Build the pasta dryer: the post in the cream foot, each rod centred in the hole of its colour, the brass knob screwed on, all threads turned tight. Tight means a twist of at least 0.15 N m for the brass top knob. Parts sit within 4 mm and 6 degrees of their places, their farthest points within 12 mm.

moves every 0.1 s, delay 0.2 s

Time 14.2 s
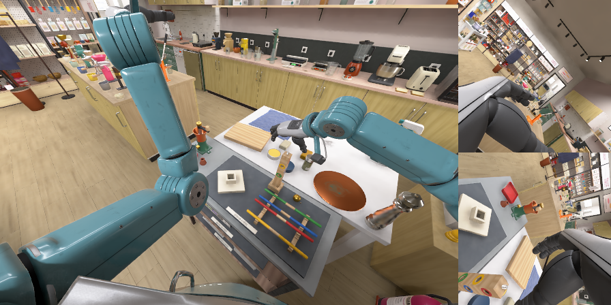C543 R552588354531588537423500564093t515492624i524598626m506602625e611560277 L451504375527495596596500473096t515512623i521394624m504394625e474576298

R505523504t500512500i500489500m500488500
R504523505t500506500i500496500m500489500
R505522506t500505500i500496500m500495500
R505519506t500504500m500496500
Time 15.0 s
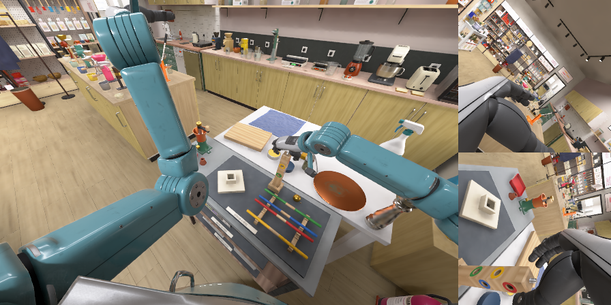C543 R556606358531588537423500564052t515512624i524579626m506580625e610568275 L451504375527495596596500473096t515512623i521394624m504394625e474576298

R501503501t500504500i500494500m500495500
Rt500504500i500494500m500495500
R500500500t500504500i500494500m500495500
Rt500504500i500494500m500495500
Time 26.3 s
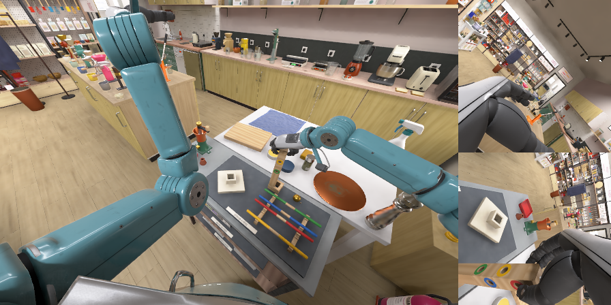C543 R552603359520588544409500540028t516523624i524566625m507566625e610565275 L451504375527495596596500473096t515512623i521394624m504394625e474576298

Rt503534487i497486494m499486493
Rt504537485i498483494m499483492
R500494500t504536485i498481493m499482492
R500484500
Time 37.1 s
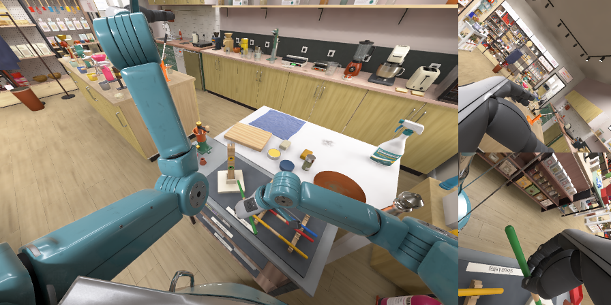C543 R512632313516590540404523485005t515537624i524557625m506556625e593588274 L451504375527495596596500473096t515512623i521394624m504394625e474575298

R487499509
R496500509
hold
hold
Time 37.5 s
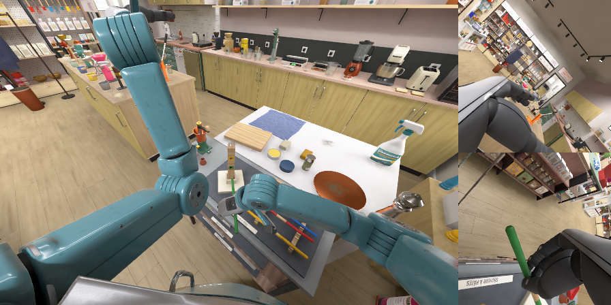C543 R504631315520589540403525494005t515537624i524557625m506556625e584589277 L451504375527495596596500473096t515512623i521394624m504394625e474575298

Rt503513495
hold
R501500500503500500500
R500500499507500501500
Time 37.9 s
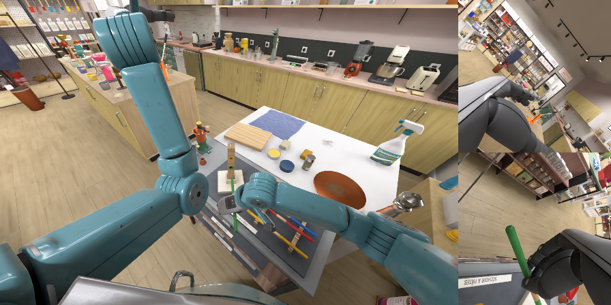C543 R504631315520589540403524493005t515537624i524557625m506556625e584589277 L451504375527495596596500473096t515512623i521394624m504394625e474576298

R499500499511500501500
R499500499513500500500
R500501498512500500500
R500501499511500500500
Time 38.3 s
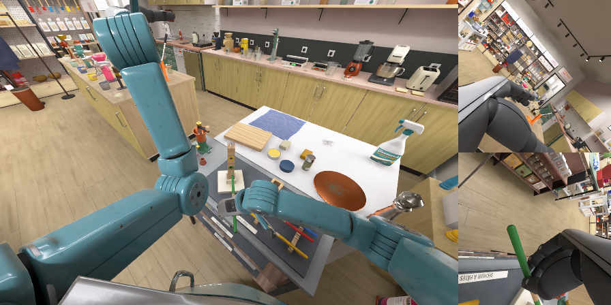C543 R504631316519583552403524497005t515537624i524557625m506556625e586591274 L451504375527495596596500473096t515512623i521394624m504394625e474576298

R500501499508500500500
hold
hold
hold
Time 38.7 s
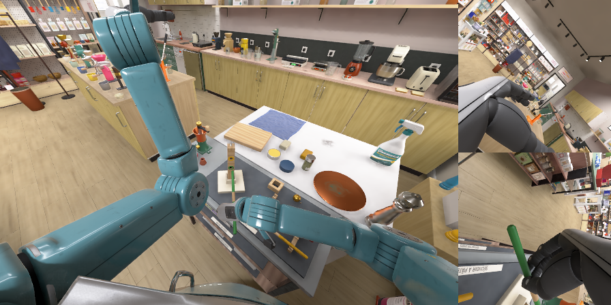C543 R504631316519577561403524500005t515537624i524557625m506556625e586593272 L451504375527495596596500473096t515512623i521394624m504394625e474576298

R499500505500498500500
R499500510501497500500
R499500512
R500500510
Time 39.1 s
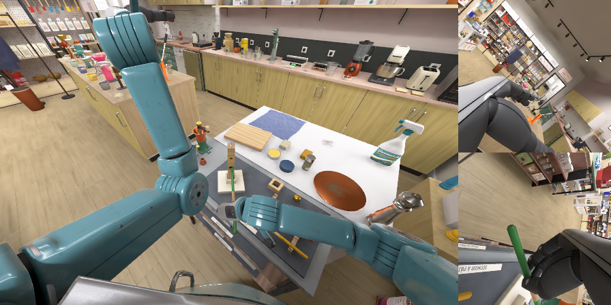C543 R503631318518577562403524498005t515537624i524557625m506556625e587593273 L451504375527495596596500473096t515512623i521394624m504394625e474576298

R499500510500499501500
R499499510
R500499507500500500500
hold
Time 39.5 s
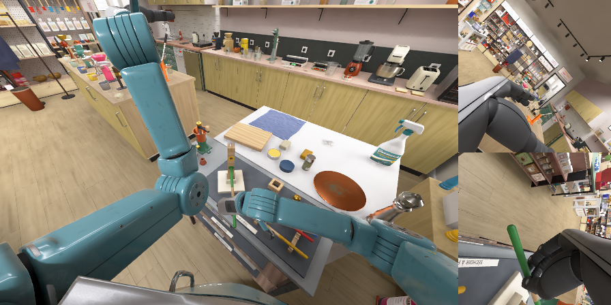C543 R503631321517577562403524496005t515537624i524557625m506556625e586592274 L451504375527495596596500473096t515512623i521394624m504394625e474576298

hold
hold
R500500507
R499500517500499500500
R499500527t504512496i498491497m500496499
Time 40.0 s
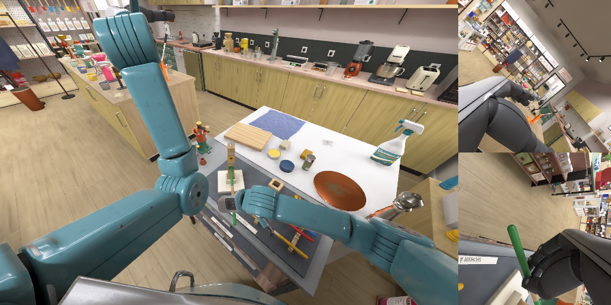C543 R503631323517577562403524497005t515537624i524557625m506556625e586591275 L451504375527495596596500473096t515512623i521394624m504394625e474576298

R498500533499500500500
R498500540498500500500
R498499545
R498499546499500500500
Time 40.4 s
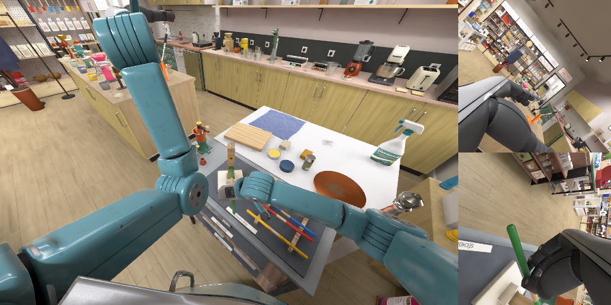C543 R502631337517577561403524496005t516537624i523557626m506556625e582587280 L451504375527495596596500473096t515512623i521394624m504394625e474576298

R498500542499500500500
R498500532499500500500
R499499522
R500499511
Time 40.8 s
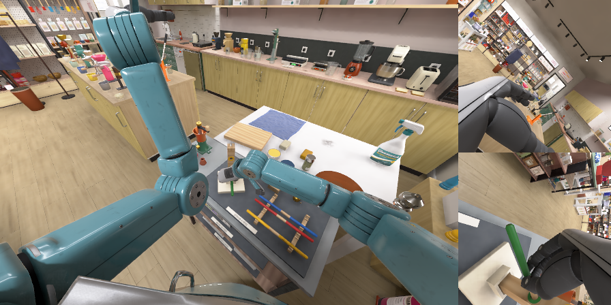C543 R502631354517579560403524495005t516537624i523557626m506555625e574581287 L451504375527495596596500473096t515512623i521394624m504394625e474575298

hold
hold
hold
Rt501506498i499495498m500498499
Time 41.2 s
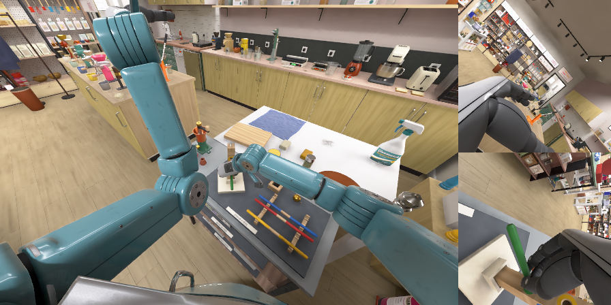C543 R501630357517578560403524495005t516537624i523557626m506555625e572580288 L451504375527495596596500473096t515512623i521394624m504394625e474576298

Rt501500500i500499500m500499500
Rt500499500i500501500m500501500
Rt500499500i500502500m500502500
Rt500498500i500502500m500503500
R499499499t500498500i500503500m500504500
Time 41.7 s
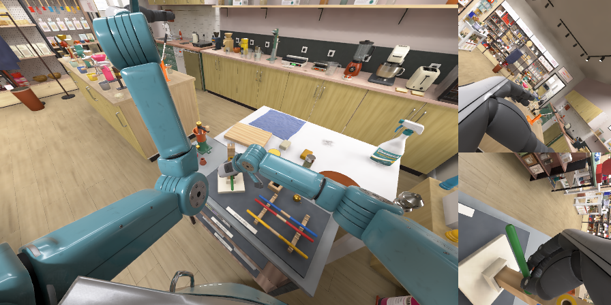C543 R501630356517578560403524495007t516535624i524558626m506556625e572580288 L451504375527495596596500473096t515512623i521394624m504394625e474576298

R498492494t500493500i500508500m500509500
R497483487499501501500t500498500i500502499m500504500
R501476479498507503500t500497500i500503499m500504500
R506474474497514504500
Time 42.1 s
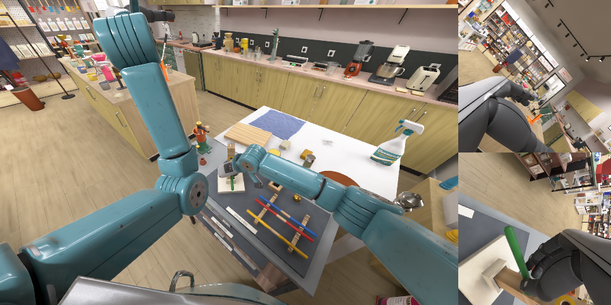C543 R501628355517579560403524495017t516531624i524563626m506562625e574580288 L451504375527495596596500473096t515512623i521394624m504394625e474576298

R512477472495521506500i500501500
R517480474494525508500
R519483475493527509500
R520484476493528509500
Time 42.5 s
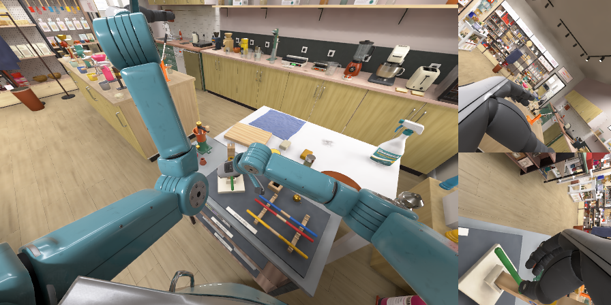C543 R504619344523583551403517516020t516530624i524564625m506564625e580583284 L451504375527495596596500473096t515512623i521394624m504394625e474576298

R521487477494528509500
R521490479494528509500
R522495481493528509500
R524498484493528509500
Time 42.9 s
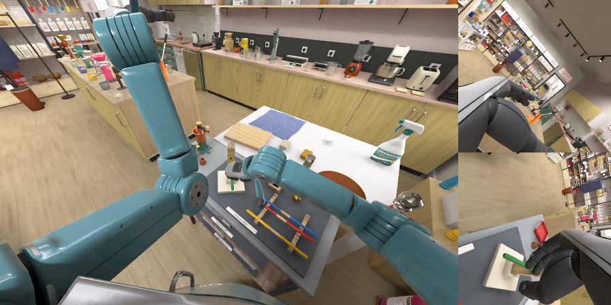C543 R513613333528590533415508551020t516529624i524564625m506564625e585587279 L451504375527495596596500473096t515512623i521394624m504394625e474576298

R526502486493528508500e510509486
R527506488494527508500
R528511490494527508500
R529514491493528509500
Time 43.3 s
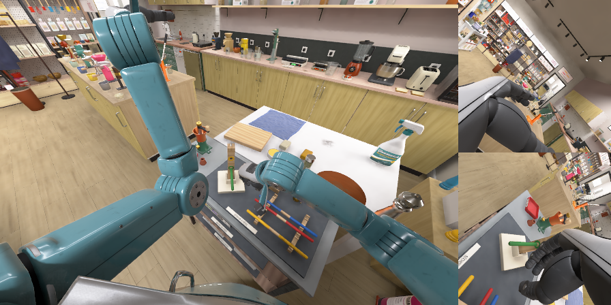C543 R523613326525596513441505580020t516529624i524564625m506564625e589592272 L451504375527495596596500473096t515512623i521394624m504394625e474576298

R530517493493528509500
R531519495494527509500
R532521496494527508500
R532521495494527509500
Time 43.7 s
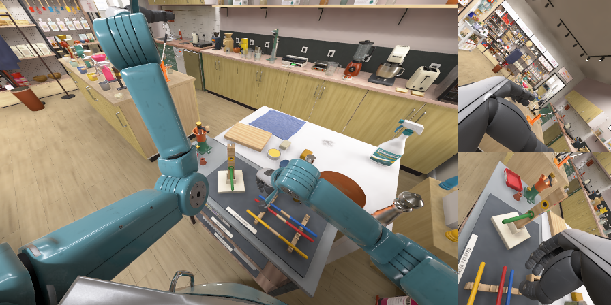C543 R535619322513599496476508597020t516529624i524564625m506564625e593597263 L451504375527495596596500473096t515512623i521394624m504394625e474576298

R532522495494527509500
R532521495494528509500
R532521495493528508500
R532522494493527508500
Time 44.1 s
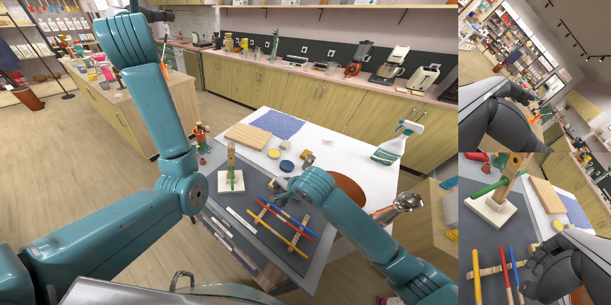C543 R548628320496599485513516598020t516529624i524564625m506564625e596600253 L451504375527495596596500473096t515512623i521394624m504394625e474576298

R532523494494527509500e507504480
R531524494494526508500
R527528495495523507500
R521532496496518505500
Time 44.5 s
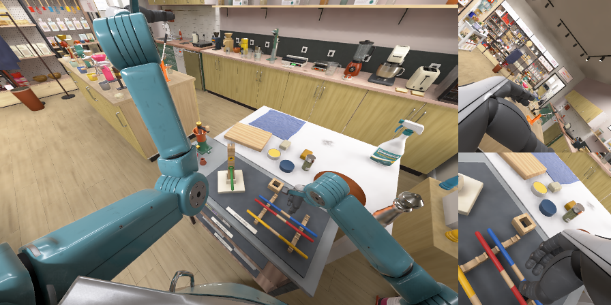C543 R561637317476595481547528584020t516529624i524564625m506564625e599602245 L451504375527495596596500473096t515512623i521394624m504394625e474575298

R512529497498510503500
R505520499499504501500
R501510500500501500500
R499504500
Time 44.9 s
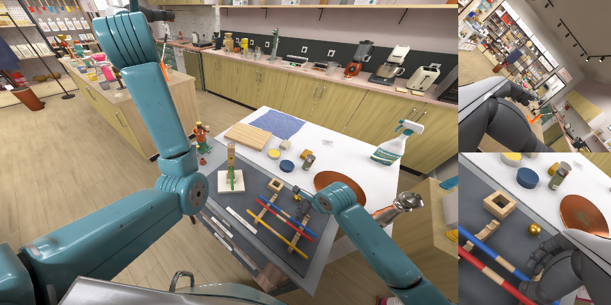C543 R568648316466592482561536570020t516529624i524564625m506564625e598604240 L451504375527495596596500473096t515512623i521394624m504394625e474575298

hold
hold
hold
R501508500
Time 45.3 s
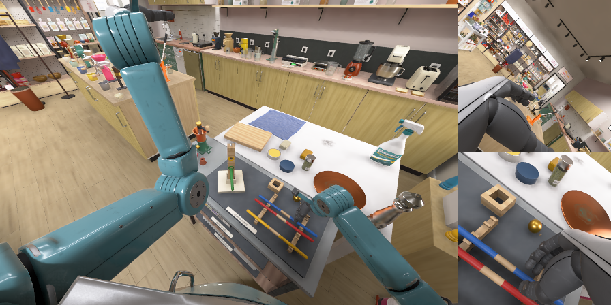C543 R568650316466592482562536570020t516529624i524564625m506564625e598604239 L451504375527495596596500473096t515512623i521394624m504394625e474575298

R501517499
R501520499
R500516500t499502500i500498500m500498500
R500509500t499504500i500496500m500496500
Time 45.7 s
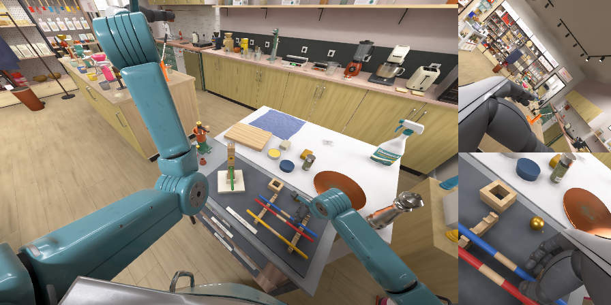C543 R568655315466592482562536570020t516529624i524564625m506564625e597605238 L451504375527495596596500473096t515512623i521394624m504394625e474575298

R500504500500501500500t500504500m500496500
Rt500504500i500496500m500495500
Rt500504500i500496500m500495500
Ri500496500m500495500
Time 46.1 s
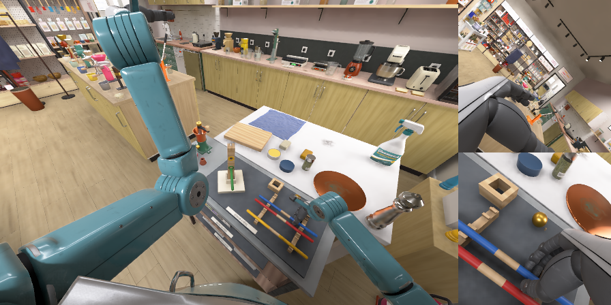C543 R568658315466592482562536569012t515533624i524560625m506560625e596606238 L451504375527495596596500473096t515512623i521394624m504394625e474575298

Rt500499500i500496500m499500500
Rt500502499i500499499m500499499
R500498500501499500500t501508498i499498499m500496498
R500489500t501513496i499496498m500494497
R500479502502499499500t501514495i499494498m500494497
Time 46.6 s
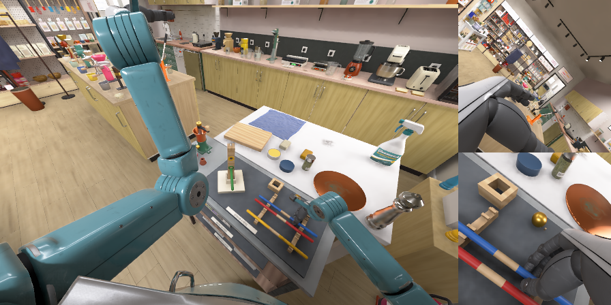C543 R568658316466592482562536569009t515534624i524558626m506558625e596606238 L451504375527495596596500473096t515512623i521394624m504394625e474575298

R498471512506495498500t501513496m499494498
R495467522511490497500t501512496
R493464531515486496500m499494498
R492465536518484495500e507491515
